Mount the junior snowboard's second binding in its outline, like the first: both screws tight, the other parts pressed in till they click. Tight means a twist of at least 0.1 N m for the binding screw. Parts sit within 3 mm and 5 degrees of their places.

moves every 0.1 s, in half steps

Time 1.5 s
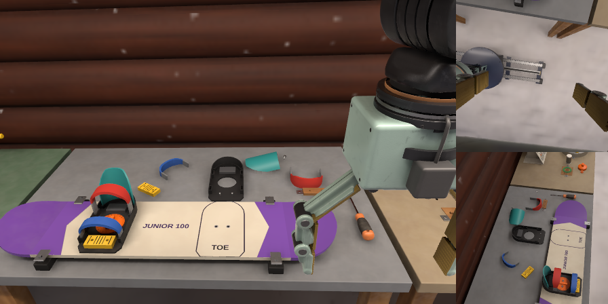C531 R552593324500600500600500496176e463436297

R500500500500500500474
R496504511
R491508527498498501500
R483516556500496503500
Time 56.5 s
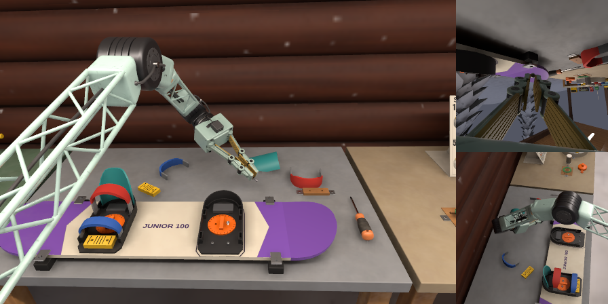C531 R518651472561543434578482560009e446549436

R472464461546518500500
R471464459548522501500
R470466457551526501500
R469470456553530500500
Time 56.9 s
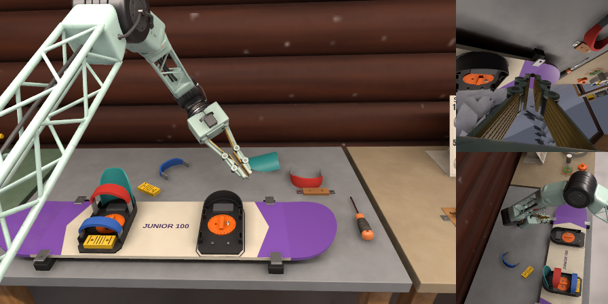C531 R512645463555562444583462540009e445519425

R468472454554536501500
R466474453557540502500
R466478453555544503500
R466484453554548504500
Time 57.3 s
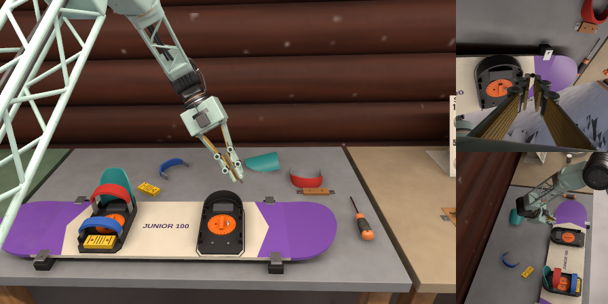C531 R505640453543580459588452500009e446493409

R468490454551550504500
R469494453548552506500
R470498455545554506500
R472500456543556507500
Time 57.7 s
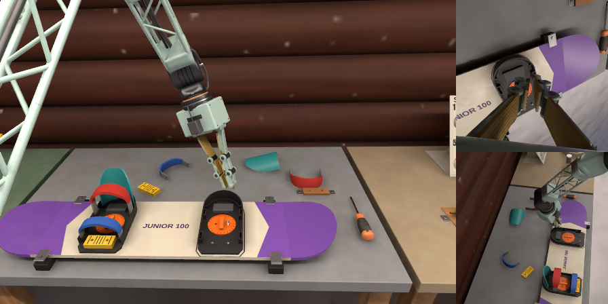C531 R499640444530592475580461454009e448476392

R470504457540558507500
R470508457537558509500
R470512457534558509500
R472516456533560510500
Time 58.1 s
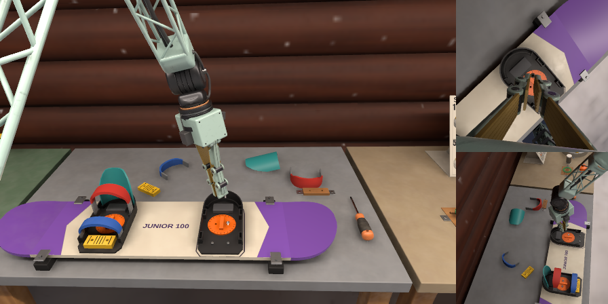C531 R492642435519598490554481418009e450465379

R470520455530560510500
R473526458529558511500
R476536465522550509500
R484548472516538508500
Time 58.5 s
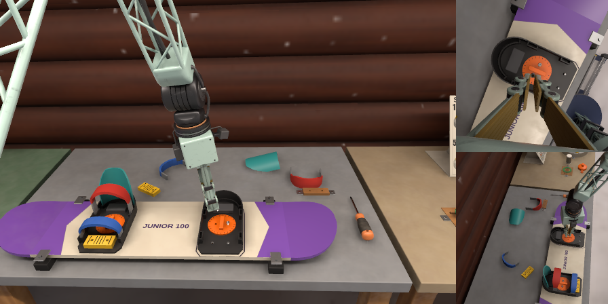C531 R487648427513599503519501402009e453461372

R491554484506522505500
R495550494502508503500
R497530500
hold
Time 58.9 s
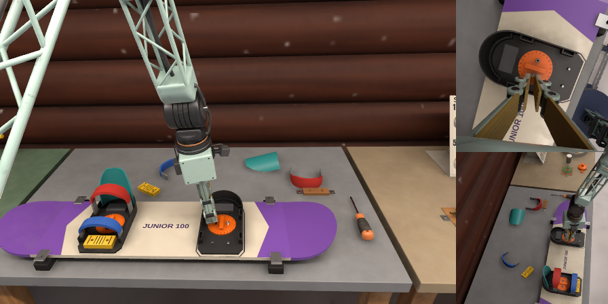C531 R486657426511599504512503401009e456465377

hold
hold
R500508500502500499500
R499512498503500500500
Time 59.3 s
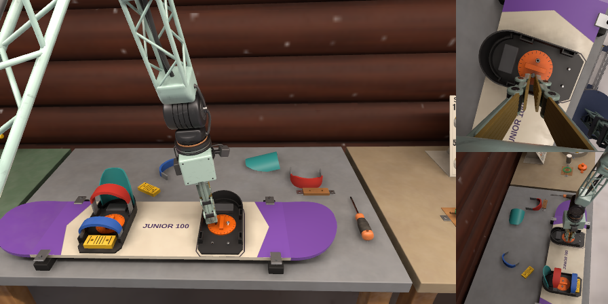C531 R486657426511599505512504401009e456465377

R500516500
R500516500
R501514502
hold
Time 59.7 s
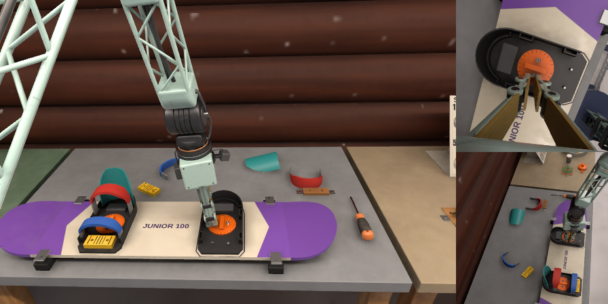C531 R486660425511599506512504401009e458467379

R500500500502500499500
hold
R499500498
hold
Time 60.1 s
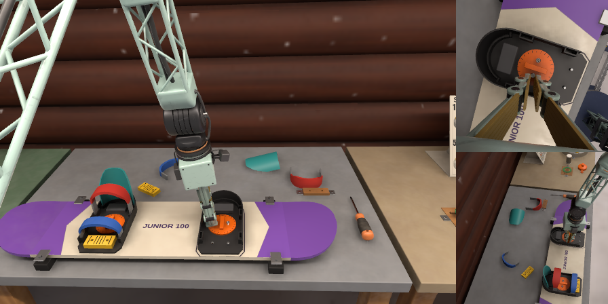C531 R486660425511599506512505401009e458467379

R500500500500500500510
hold
hold
hold
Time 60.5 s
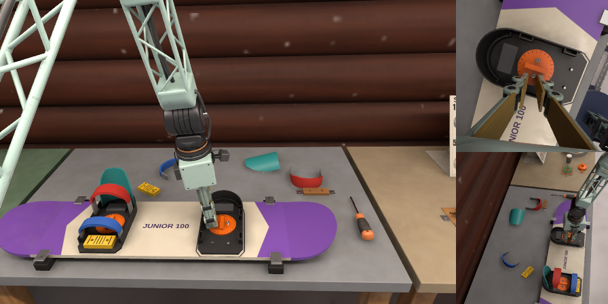C531 R486660426511599506512505401019e458467379

R500498500
R500482500
R504464499500502500531
R525452496498512504500
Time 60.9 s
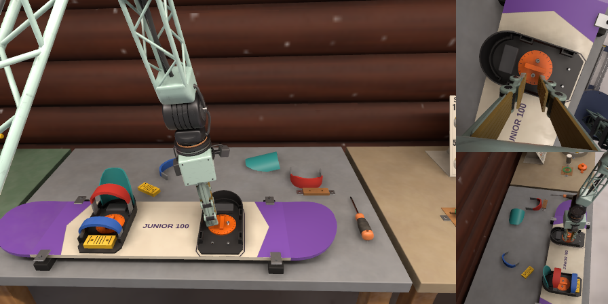C531 R487655425511599506511505401035e457465376

R552454495497524510500
R584470494497540520500
R604484494499550526500
R612494495503554530500
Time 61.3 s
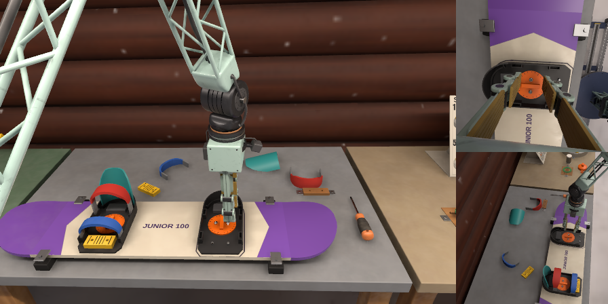C531 R504649424499600503481503402050e467464369

R608494493508552534500
R604494491514548535500
R602498492518546534500
R602500495521546534500
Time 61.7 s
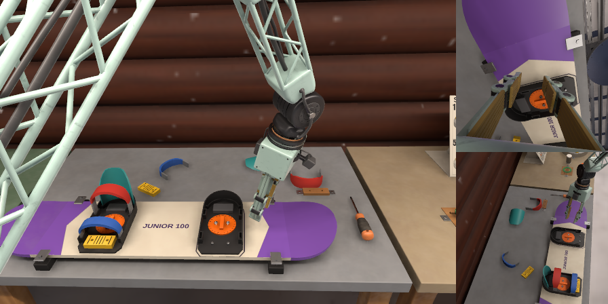C531 R525648423477596516449502414050e491471361

R601502493525546536500
R601502493531544537500
R604504494537544535500
R604504494541544534500
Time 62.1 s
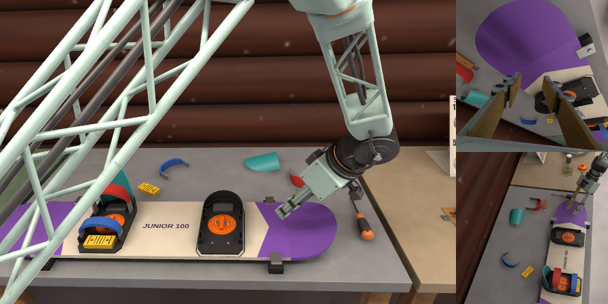C531 R546648422463582543424501434050e515483350

R604506494543544533500
R604508494546544530500
R606512494548546526500
R607514491550548522500
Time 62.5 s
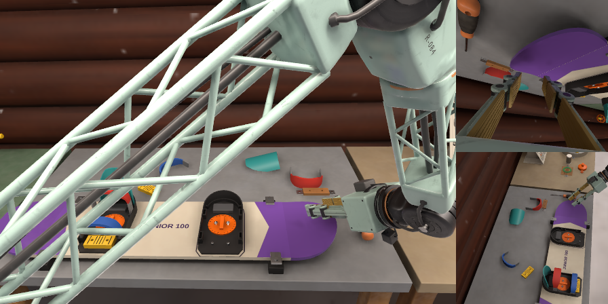C531 R565649421464560572410499456050e537499336

R607514491551548517500
R608516493550550512500
R611520493549552508500
R601526493542548503500
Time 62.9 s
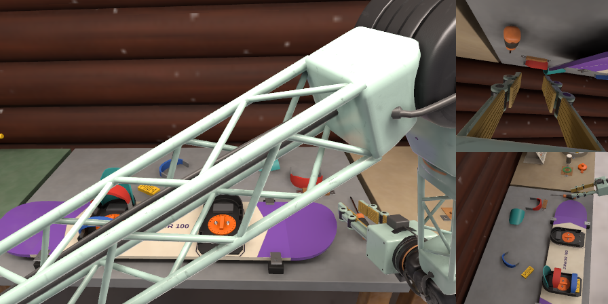C531 R591652420491526596400499491050e553519326

R584536491534542499500
R555544496523530497500
R524550499513518497500
R504540502
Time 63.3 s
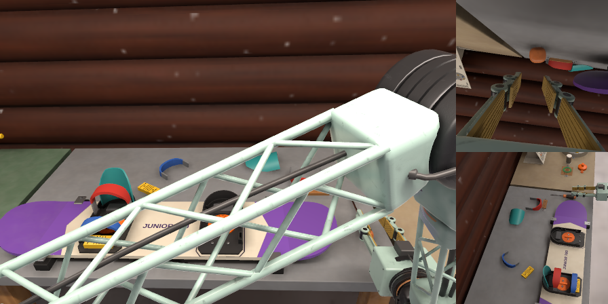C531 R602660419507512599400500507050e560536325

R494522502
hold
R496502501
hold
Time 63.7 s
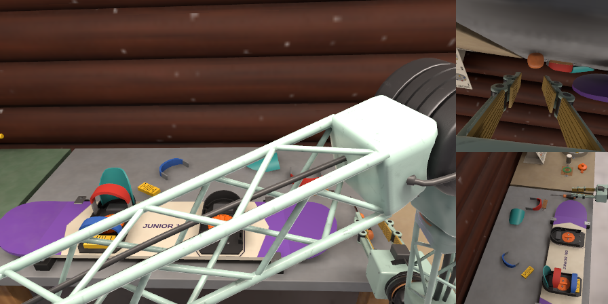C531 R601662419508512599400500508050e561539326

hold
R500514500
R499530498
R499544496
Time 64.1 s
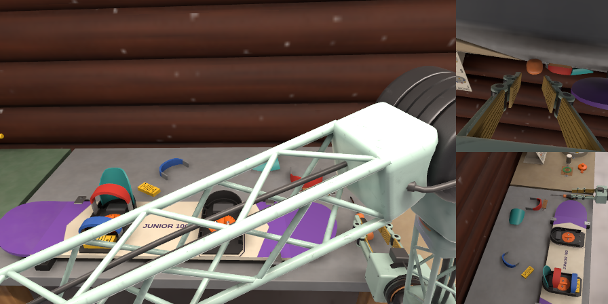C531 R601666419508513599400500508050e562541326

R499546496
R500538497
R500526500498500501500
R499512498
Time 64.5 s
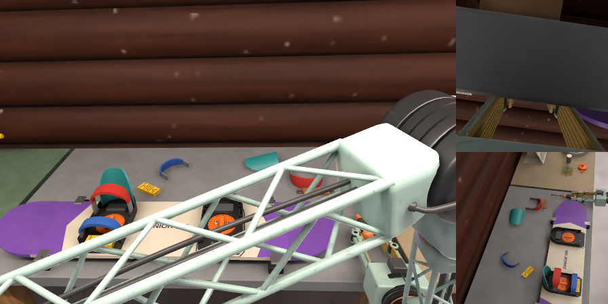C531 R601672418508512599400500508050e564548326

hold
R500500500500500500500
R500498500500500500467
hold
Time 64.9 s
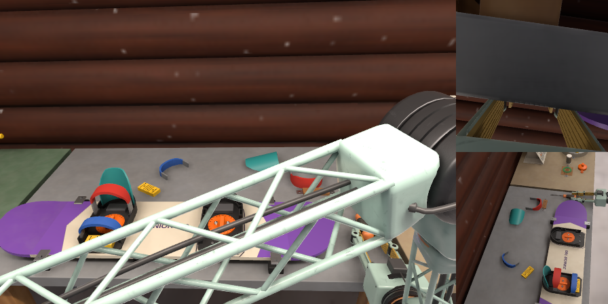C531 R601673418508513599400500508050e564548326

R500500500
hold
hold
hold
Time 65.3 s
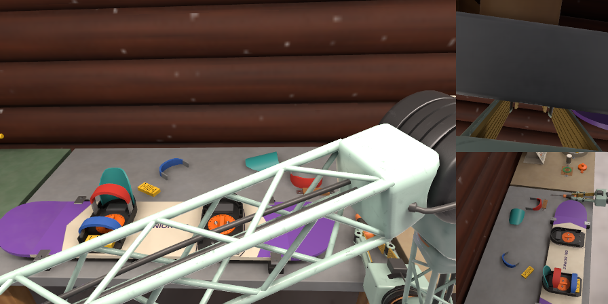C531 R601673418508513599400500508032e564548326

R500498500
R500488500
R500474500
R500458500
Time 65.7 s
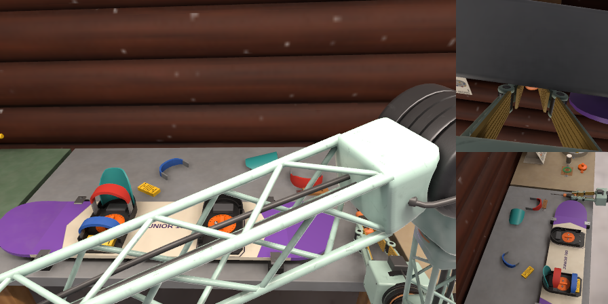C531 R601669418508513599400500508032e563546326

R500448500
R500450500
R500462500
R500480500
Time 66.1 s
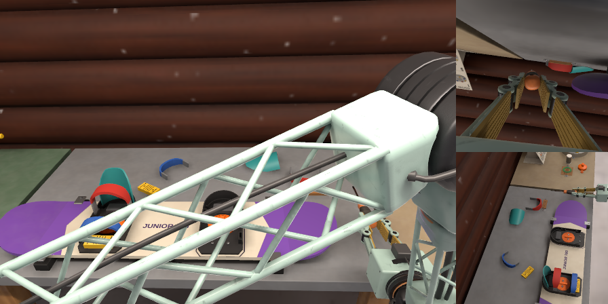C531 R601660418508513599400500508032e561537325

hold
hold
hold
R491490502500496493500
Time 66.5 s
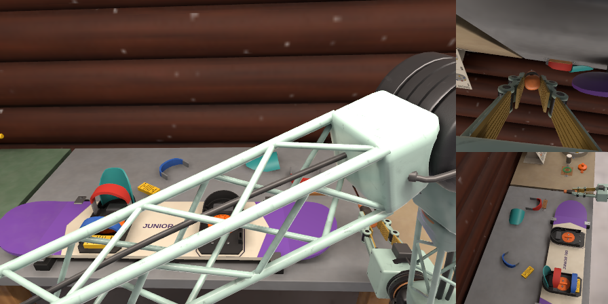C531 R601660418508513599400500508032e561537325

R484480502497490482500
R472468503494482469500
R462458504491476459500
R454454505492470450500
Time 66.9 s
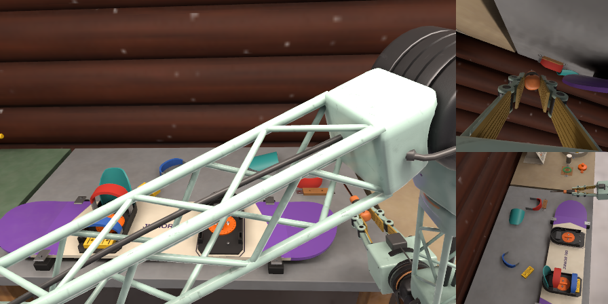C531 R594653419499517599403524495032e558530324

R451450505493466445500
R451452505493462442500
R448452505493462442500
R449454506495462444500
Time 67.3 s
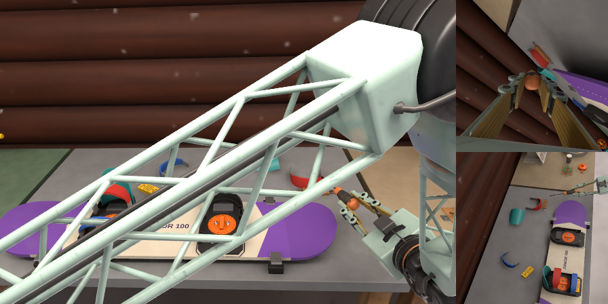C531 R584644419483525595425560471032e552517324

R449458506497462444500
R451460505499460446500
R452460504500458444500
R452462504501458446500
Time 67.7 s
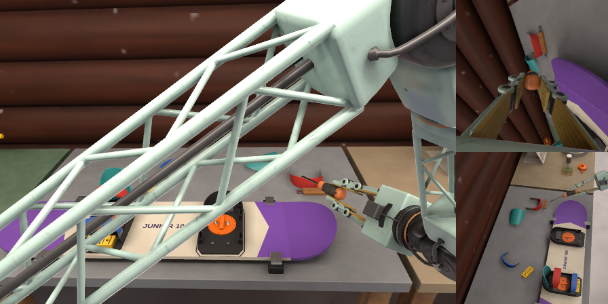C531 R574635420470536589465582455032e544505326

R452464504501458446500
R452466506503458448500
R454464505503456448500
R455468504504454449500
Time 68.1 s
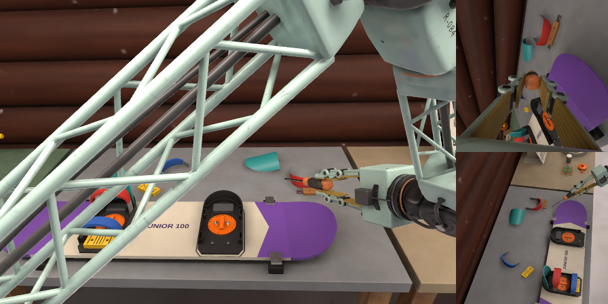C531 R564628421461547579512588453032e535494329

R452468504505454451500
R454470505506454452500
R454472505506452452500
R455472504506450455500
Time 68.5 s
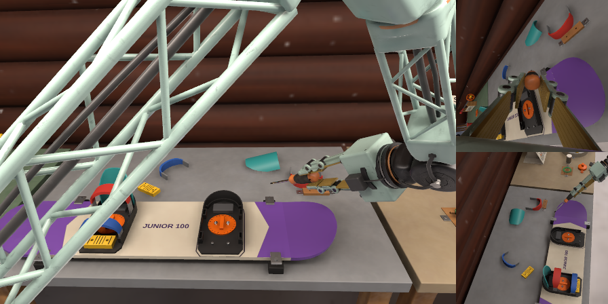C531 R555623422455559567555577469032e525484333

R455474504507450457500
R457474503507450457500
R455476504507448457500
R455476504507446460500
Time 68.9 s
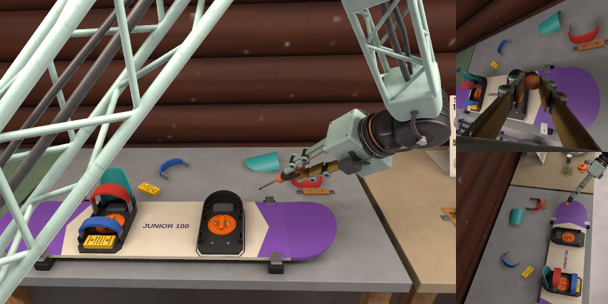C531 R546617422454570554583556498032e514475337

R455478504508446461500
R456480506506446462500
R455480504508444464500
R455482504506442465500
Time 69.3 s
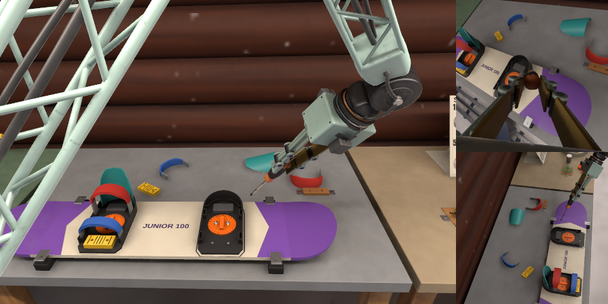C531 R537613423456580540588531535032e502467340

R457482503507442467500
R458484504507442467500
R458484504507442470500
R457486503505440471500
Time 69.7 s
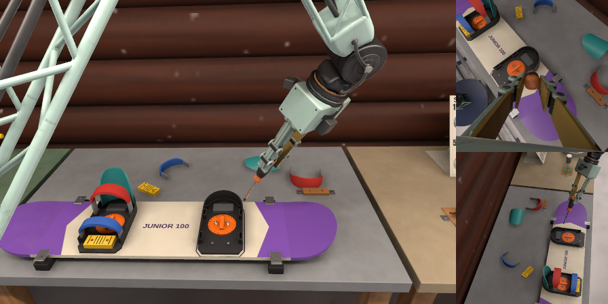C531 R528610424462588527571509570032e491461344

R457486503505440474500
R457488503505438474500
R458488504503438475500
R458488504505438476500
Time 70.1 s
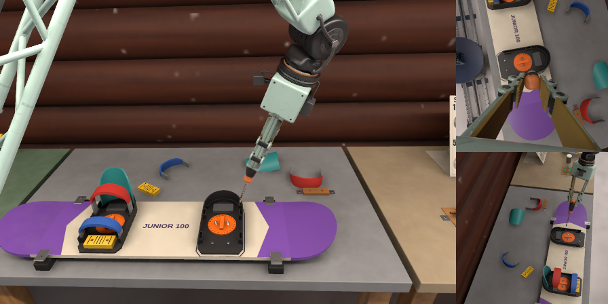C531 R519608425470594515534496594032e480456346

R458490504503438478500
R458490504501438479500
R458492504501438479500
R458494504501436482500
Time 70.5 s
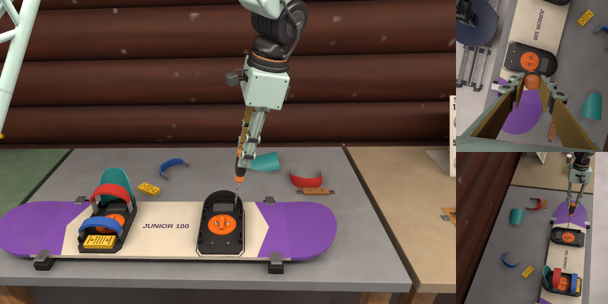C531 R510606425481598505488492599032e468452348

R458494502499436483500
R458496504498436484500
R460500503498436484500
R465520504499444488500
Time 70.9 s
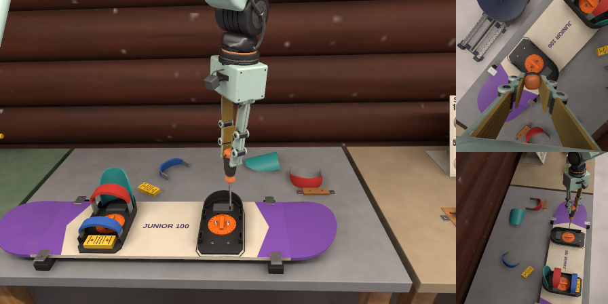C531 R502606426492600498444497583032e459449350

R474540502497458492500
R486550501498478497500
R494544499500492500500
R500526500
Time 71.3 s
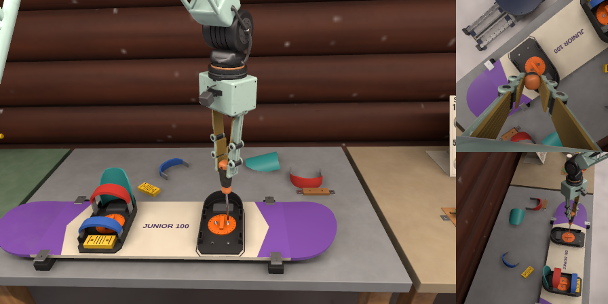C531 R499615426495600496432500574032e457451355

R500510500
hold
hold
R500504500
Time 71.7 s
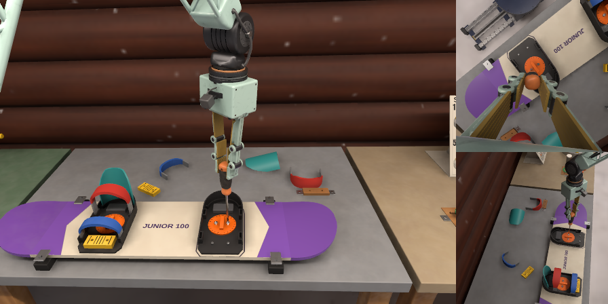C531 R499616426495600497433499574032e458452355

R499508498500498500500
R499510498
R499510498
R498510501
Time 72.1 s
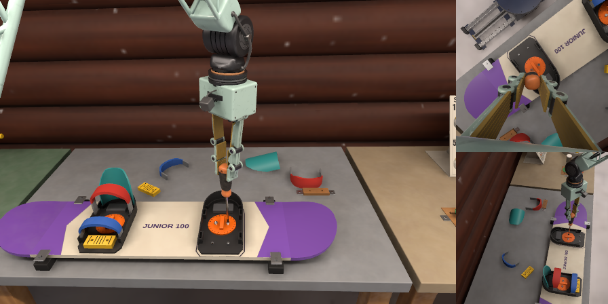C531 R499617426495600496432499573032e458452356

R500514500500506500500
R500514500500536500500
R502514499500570500500
R500514497500590500500
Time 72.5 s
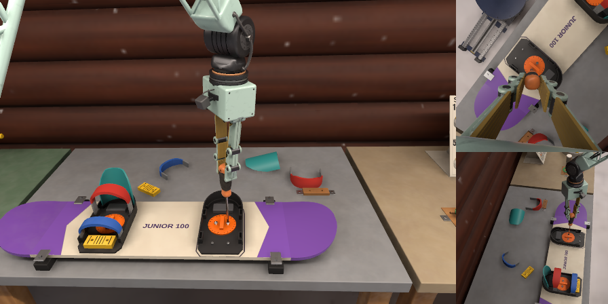C531 R499617426494600498459500591032e459452355

R500514497500594500500
R500514497500592500500
R500514497500590500500
R499514498500590500500
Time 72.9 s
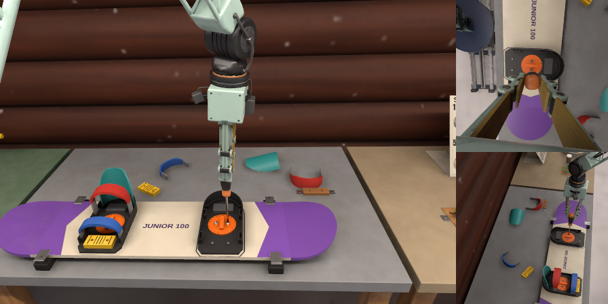C531 R499617425494600502523500597032e459451353

R499514498500588500500
R500514500500588500500
R500514500501586502500
R499514498500584500500
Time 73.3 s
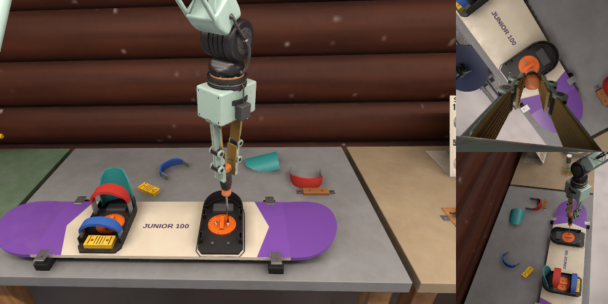C531 R499617425496600505575499566032e457450351

R499514498500582500500
R499514498500582500500
R499514498500580500500
R499514498500580500500
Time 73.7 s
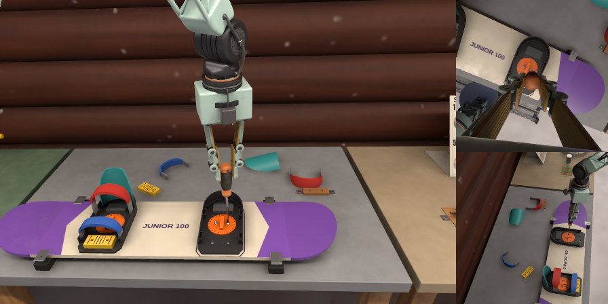C531 R499617425500600506599499515032e456449350

R498514501498580501500
R497514500500578500500
R497514500500576500500
R497514500501576502500
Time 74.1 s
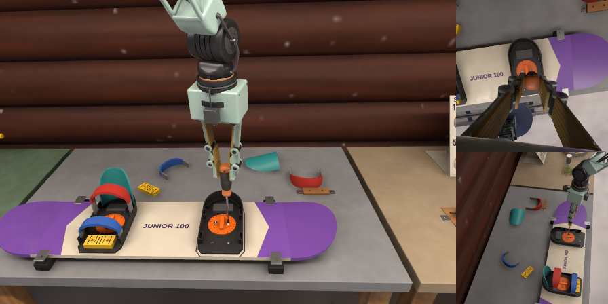C531 R498617425504600506592499461032e454448350

R500514500500576503500
R500514500500576503500
R498514501500576503500
R498514501500578503500
